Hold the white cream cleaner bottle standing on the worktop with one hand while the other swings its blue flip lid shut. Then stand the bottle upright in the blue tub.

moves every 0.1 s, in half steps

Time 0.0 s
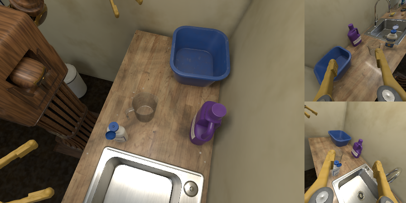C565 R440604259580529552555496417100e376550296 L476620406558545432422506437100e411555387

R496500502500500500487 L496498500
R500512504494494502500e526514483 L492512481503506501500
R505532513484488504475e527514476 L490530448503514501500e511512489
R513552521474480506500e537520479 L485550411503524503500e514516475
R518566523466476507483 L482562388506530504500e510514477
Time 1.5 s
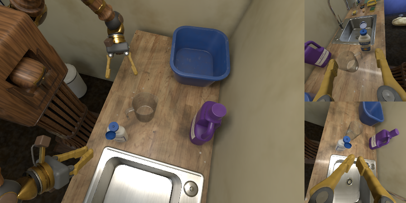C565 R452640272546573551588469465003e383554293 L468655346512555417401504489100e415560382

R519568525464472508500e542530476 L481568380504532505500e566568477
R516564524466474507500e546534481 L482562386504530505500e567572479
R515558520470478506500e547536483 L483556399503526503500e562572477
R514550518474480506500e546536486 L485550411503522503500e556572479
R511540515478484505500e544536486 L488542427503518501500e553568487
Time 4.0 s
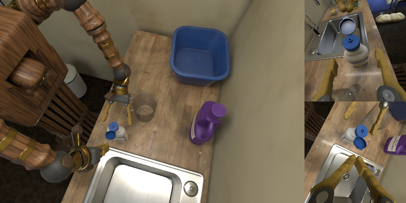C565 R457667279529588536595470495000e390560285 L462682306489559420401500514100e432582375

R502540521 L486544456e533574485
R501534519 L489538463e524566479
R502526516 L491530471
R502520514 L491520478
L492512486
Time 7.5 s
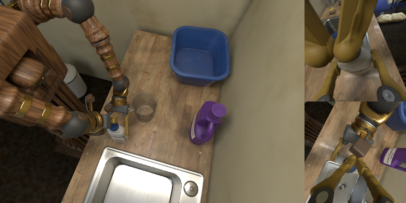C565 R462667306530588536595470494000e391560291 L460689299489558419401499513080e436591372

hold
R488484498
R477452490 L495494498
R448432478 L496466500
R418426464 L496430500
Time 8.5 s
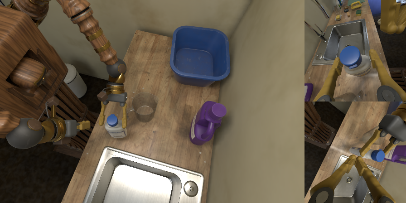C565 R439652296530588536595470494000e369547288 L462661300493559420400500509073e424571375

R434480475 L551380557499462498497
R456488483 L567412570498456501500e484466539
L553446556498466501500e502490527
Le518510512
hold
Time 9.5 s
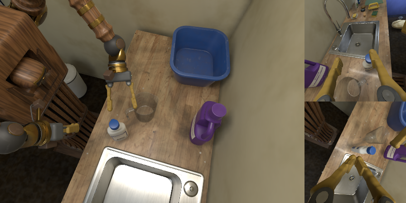C565 R432651293530588536595470495000e362544286 L473647310511558419401500487073e416560383

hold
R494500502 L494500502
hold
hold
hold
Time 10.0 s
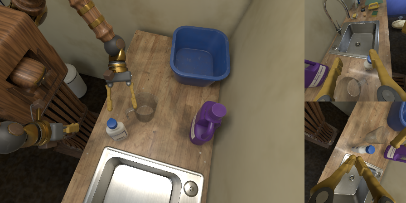C565 R432651293530588536595470495000e362544286 L473647310511558419401500487073e416560383

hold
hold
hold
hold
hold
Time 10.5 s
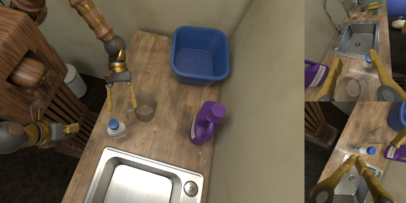C565 R432651293530588536595470495000e362544286 L473647310511558420401500487073e416560383

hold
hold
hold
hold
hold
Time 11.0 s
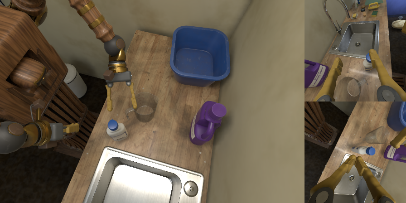C565 R432651293530588536595470495000e362544286 L473647310511558419401500487073e416560383

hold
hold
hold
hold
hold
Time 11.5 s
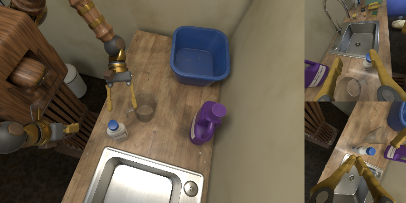C565 R432651293530588536595470495000e362544286 L472647310511558420401500487073e416560383

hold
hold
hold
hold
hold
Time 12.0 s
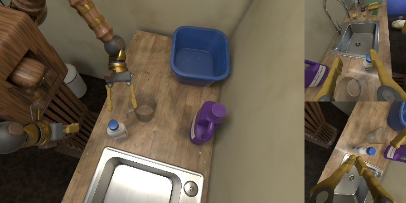C565 R432651293530588536595470495000e362544286 L472647310511558420401500487073e416560383

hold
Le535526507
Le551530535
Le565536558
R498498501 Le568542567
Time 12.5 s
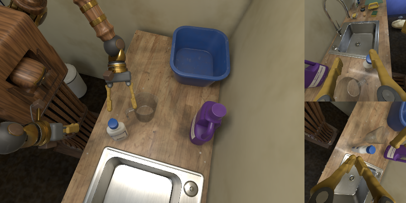C565 R432651293530588536595470495000e362544286 L472647310511559420401500487073e419561390

Le567548563
L496498502e561552555
L488510503500496500527e558554546
L469536508503488503500e562566550
L445562514506480504500
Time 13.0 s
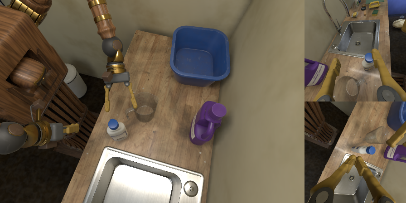C565 R432651293530588536595470495000e362545286 L470650310513560421401500484094e430568407

L432578519510476504500e594654593
L437578526510472503500
L442574526510472503500
L443566519509474501500
L450556516509478501500e526584496
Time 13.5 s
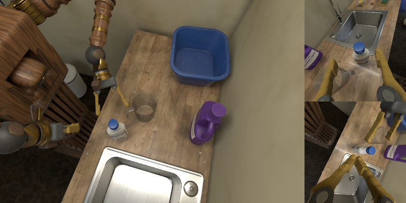C565 R432651293530588536595470494000e362544286 L459664315526565428406500466100e445597425

L457548516506480500500e521572487
L465542514504484500500
L472532511503488501500
L481520506503492501500
hold
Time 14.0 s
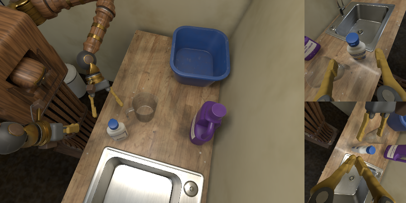C565 R432651293530588536595470495000e362545286 L454671317532567433410500457100e447608424

hold
L494500500
hold
L495502498
L503518486500506500500
L512540471500510500500
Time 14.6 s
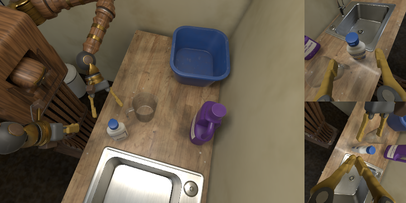C565 R432651293530588536595470495000e362545286 L454672316532567433410500457100e448608423

L518558458500514500500
L519564451500514500500
L517562452
L516554455
L512548461
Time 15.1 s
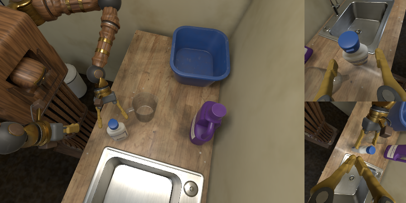C565 R432651293530588536595470494000e362545286 L458682308527567431407500464100e450615415

L510540466
L506532474
L502524480e502522467
Le501518476
L496508495
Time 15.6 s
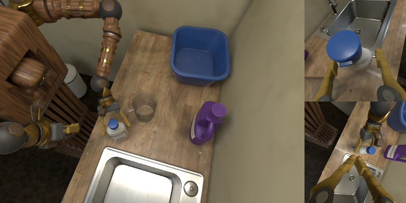C565 R432651293530588536595470495000e362545286 L461689301527567430407500464100e450621409

hold
L494502500502500499472
hold
hold
hold
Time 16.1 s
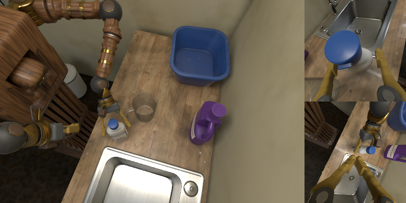C565 R432651293530588536595470495000e362545286 L461690301527567431407501464100e450621408

hold
hold
L494500502
hold
R496498502
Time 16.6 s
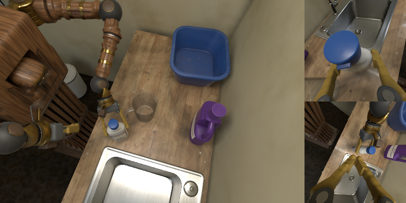C565 R432651293530588536595470495000e362545286 L461690301527567431407501464081e450621408

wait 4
L494502502
hold
hold
L494470502
L494436502
L494392500
L491366504e484386498
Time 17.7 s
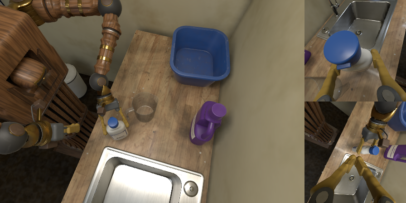C565 R433651293530588536595470495000e362545286 L462683301527567431407500464081e450614408

L491354506500498500500
L499352509498494501500
L513354521498484501500
L527360534499474498500e464410519
L544376555499466498500e469432534
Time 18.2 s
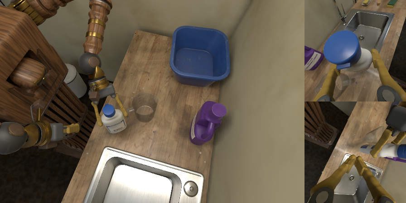C565 R432651293530588536595470495000e362545286 L464655303531567433410500457081e443590412

L561398575499464498500
L576426592497464499500
L587450603499462498500
L592472609500462500500e494512550
L595484610500462500500e499522546
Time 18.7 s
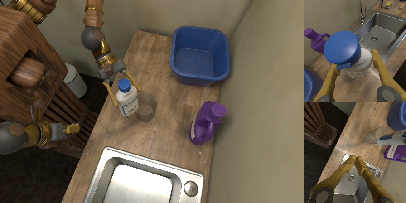C565 R432651293530588536595470495000e362544286 L478641318546567442421500438081e437581425

L595494610500462500500e503528540
L593496611500462500500e504528535
L594496613500462500500
L591496612500464500500
L591496612500464500500
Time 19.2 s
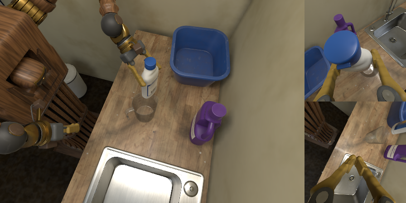C565 R432651293530588536595470495000e362544286 L498640340559567456440500420081e435585436

L591496612499462498500e511526506
L591494612501462497500e514526498
L591496612502462499500e519528492
L592496614502462499500e522528485
L591496612500464500500
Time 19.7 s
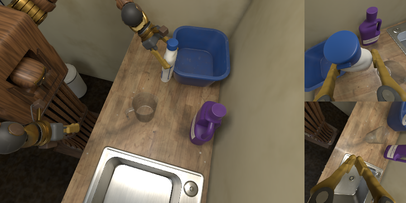C565 R432651293530588536595470495000e362544286 L521640365569567474465500406081e435588441

L589494613500464500500
L587494613500462500500
L587494612501462497500e537532453
L586496610501462497500e543540446
L585502608502466499500
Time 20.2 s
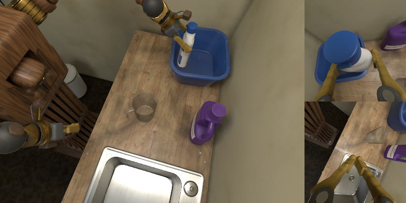C565 R432651293530588536595470494000e362545286 L541640387574567493491500400080e437591440

L579512604500470500500
L567534589
L550554570501490497500
L530568548
L514572529
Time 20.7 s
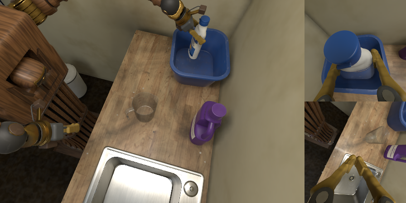C565 R432651293530588536595470495000e362544286 L556649405574568503504500400080e442599435

L498566512e534568456
L490554502
L487534499
L487514499
hold
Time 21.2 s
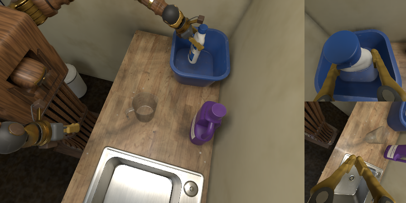C565 R432651293530588536595470495000e362545286 L558660407574567503504500400081e444605434

hold
hold
hold
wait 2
L486490497
hold
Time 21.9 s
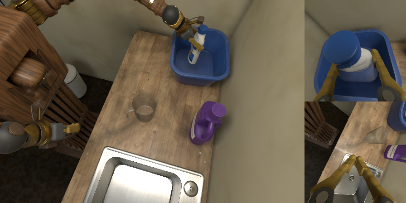C565 R432651293530588536595470495000e362545286 L558660406574567503504500400081e444605434

hold
hold
hold
L486524502
L485556500
L485586500
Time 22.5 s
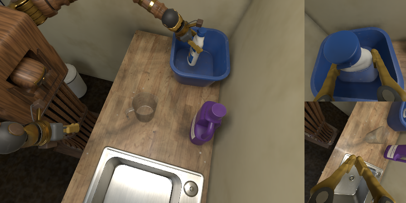C565 R432651293530588536595470495000e362545286 L557666406574567503504500400080e444606434

L485594500e526578453
L483588500e526580453
L481578501e520578455
L481566501
L481554501
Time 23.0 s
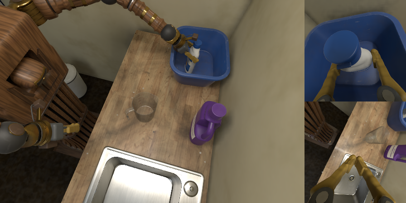C565 R432651293530588536595470495000e362545286 L558684406574567503504500400080e447616431

L481538501
L481524501
L481512501
hold
hold
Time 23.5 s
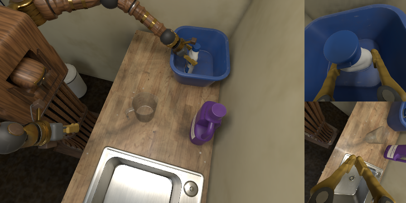C565 R432651293530588536595470495000e361545286 L558689406574567503504501400081e447619429

hold
hold
L482500499499500503519
L480496499
L470482499
L455456501500498500500
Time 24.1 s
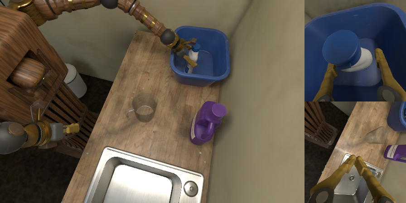C565 R432651293530588536595470495000e362545286 L557689406573568503504500400100e447619429

L435428500
L423404501e481444538
L422390499e474442541
L426386500
L435390499
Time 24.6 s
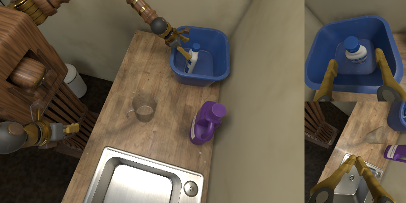C565 R432651293530588536595470495000e362545286 L545671405574567503504500400100e440604442

L442398500502500499500
L451408501
L458422502
L470448501
L482472503
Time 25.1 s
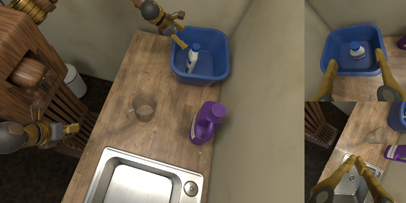C565 R432651293530588536595470495000e362545286 L536653405575566503504500400100e433595449

hold
hold
hold
hold
hold
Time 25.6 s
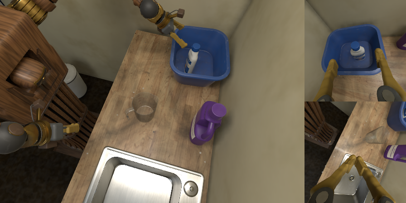C565 R432651293530588536595470495000e362545286 L536652405574567504504500400100e433594449

hold
L495500504
hold
hold
hold
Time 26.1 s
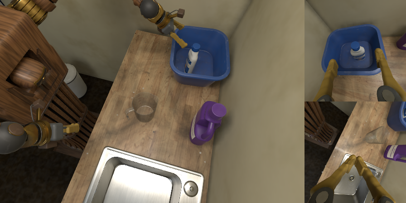C565 R432651293530588536595470495000e362545286 L536652405574567503504500400100e433594449

done
